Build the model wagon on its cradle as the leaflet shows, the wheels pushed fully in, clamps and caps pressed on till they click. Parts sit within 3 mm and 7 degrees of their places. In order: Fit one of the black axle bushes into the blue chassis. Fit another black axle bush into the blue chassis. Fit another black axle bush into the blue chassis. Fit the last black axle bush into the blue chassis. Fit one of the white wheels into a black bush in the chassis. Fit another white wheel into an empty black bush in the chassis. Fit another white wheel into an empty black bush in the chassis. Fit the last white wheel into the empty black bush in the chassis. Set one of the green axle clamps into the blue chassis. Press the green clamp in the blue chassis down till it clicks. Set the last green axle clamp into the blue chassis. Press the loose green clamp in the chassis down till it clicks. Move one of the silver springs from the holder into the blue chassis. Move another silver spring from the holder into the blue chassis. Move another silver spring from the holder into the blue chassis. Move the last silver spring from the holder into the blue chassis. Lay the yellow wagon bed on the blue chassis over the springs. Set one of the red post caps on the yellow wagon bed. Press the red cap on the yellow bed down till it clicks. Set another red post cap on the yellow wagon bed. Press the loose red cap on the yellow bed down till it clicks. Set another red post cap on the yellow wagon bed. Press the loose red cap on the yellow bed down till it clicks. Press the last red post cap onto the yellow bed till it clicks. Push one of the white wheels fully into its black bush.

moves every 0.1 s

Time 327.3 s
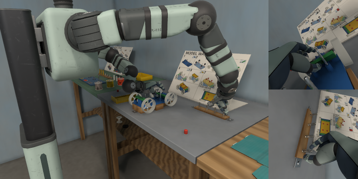C516 R599583440541591507495495600011t513523605i513556606m505537562r491533555e545487385 L532575489558578523448557437045t512471605i521422607m503406605r489406601e466523518

Li499505501
Li499505501
Li499506501
Li500506501
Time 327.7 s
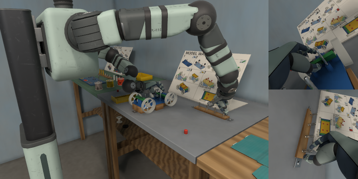C516 R599583440541591507495495600011t513523605i513556606m505537562r491533555e545487385 L532575489558578523448557437041t512471605i520428608m503406605r489406601e466523518

Li500506501
Li500506500
L498498500i499506500
Li499506500
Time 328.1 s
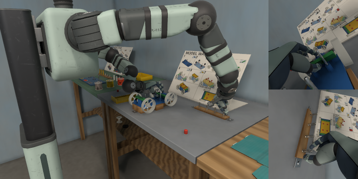C516 R599583440541591507495495600011t513523605i513556606m505537562r491533555e545487385 L532575489558578523448557437038t512471605i520436609m503406605r489406601e466523518

Li499506500
Li499506500
L499499500i500506500
hold
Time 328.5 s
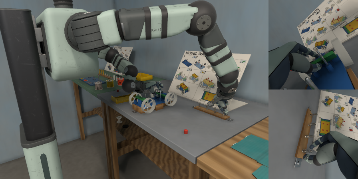C516 R599583440541591507495495600011t513523605i513556606m505537562r491533555e545487385 L532575489558578523448557437034t512471605i518443609m503406605r489406601e466523518

hold
Li500499500
hold
L498499499
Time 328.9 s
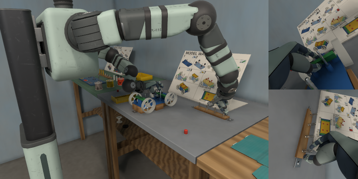C516 R599583440541591507495495600011t513523605i513556606m505537562r491533555e545487385 L532575489558578523448557437032t512471605i519447608m503406605r489406601e466523518

hold
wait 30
Li500498500
Li500499500
Li500498500
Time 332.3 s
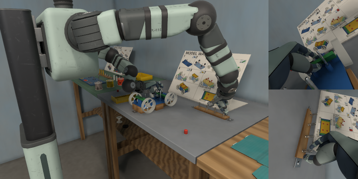C516 R599583440541591507495495600011t513523605i513556606m505537562r491533555e545487385 L532575489558578523448557437032t512471605i518447608m503406605r489406601e465523518

hold
Li500498501
hold
hold
Li500502500
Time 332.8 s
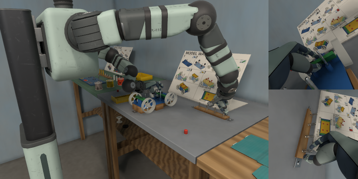C516 R599583440541591507495495600011t513523605i513556606m505537562r491533555e545487385 L532575489558578523448557437033t512471605i518445608m503406605r489406601e465523518

Li500504499
hold
Li500501500
Li500502500
Lt501492498i500498500
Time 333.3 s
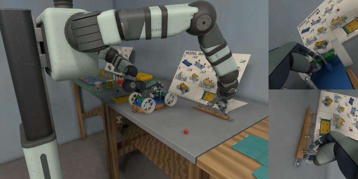C516 R599583440541591507495495600011t513523605i513556606m505537562r491533555e545487385 L532575489558578523448557437031t512471605i518448608m503406605r489406601e465523518

hold
hold
Lt501492498
Lt502491497
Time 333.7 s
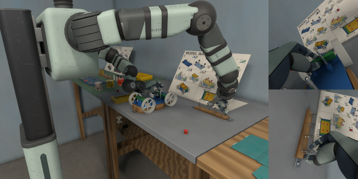C516 R599583440541591507495495600011t513523605i513556606m505537562r491533555e545487385 L532575489558578523448557437026t512467604i518449608m503406605r489406601e465523518

Lt502491497
Lt502491497
hold
hold
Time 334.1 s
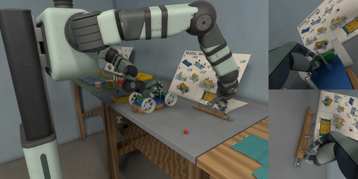C516 R599583440541591507495495600011t513523605i513556606m505537562r491533555e545487385 L532575489558578523448557437025t513464603i518447608m503406605r489406601e465523518

hold
hold
L499499501
Le503490503
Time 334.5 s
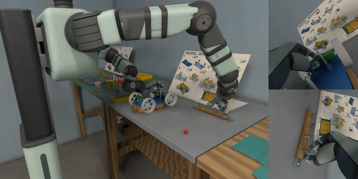C516 R599583440541591507495495600011t513523605i513556606m505537562r491533555e545487385 L532575489558578523448557437024t513464603i518446608m503406605r489406601e465523518

Le503485505
Le503485505
Le503486504
L499499501
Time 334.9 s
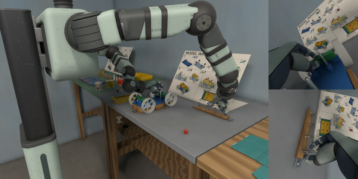C516 R599583440541591507495495600011t513523605i513556606m505537562r491533555e545488385 L532575489558578524448557436025t513464603i518446608m503406605r489406601e467517521

Le504488501
L499499501
L499498501500500499500e505488499
Le506488498
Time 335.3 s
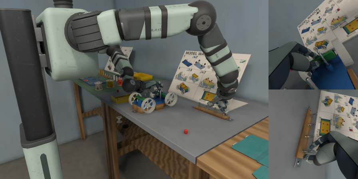C516 R599583439541591507495495600011t513523605i513556606m505537562r491533555e545487385 L532575489558578523448557436025t513464603i518446608m503406605r489406601e468513521

Le506490497
hold
L499499501e506494496
Le508493494
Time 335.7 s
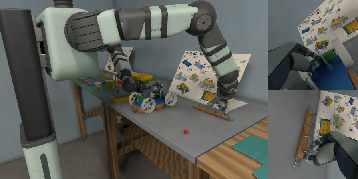C516 R599583440541591507495495600011t513523605i513556606m505537562r491533555e545488385 L532575489558578523448557436025t513464603i518446608m503406605r489406601e470509519

L499498501
L499497500
L498495499
L498493500
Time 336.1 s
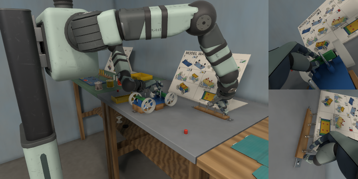C516 R599583440541591507495495600011t513523605i513556606m505537562r491533555e545487385 L532574489558578523449557436025t513463603i518446608m503406605r489406601e472508518

L498491500
L498488500
L499484500e498493504
L499481500
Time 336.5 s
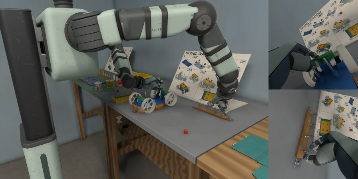C516 R599583440541591507495495600011t513523605i513556606m505537562r491533555e545487385 L532568489558578523449557436024t513463603i519446608m503406605r489406601e471505520

L498479500
L498479500
L499483509500502499500
L501491526501507498500
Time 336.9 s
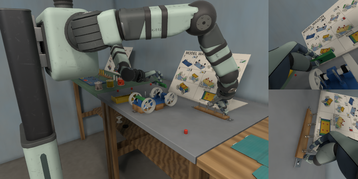C516 R599583439541591507495495600011t513523605i513556606m505537562r491533555e545487385 L532560490559578523448558437024t513463603i519445608m503406605r489406601e469500524

L503497540501510497500
L503499545501511496500
L502500545501512496500
L502499544501512496500e519465472
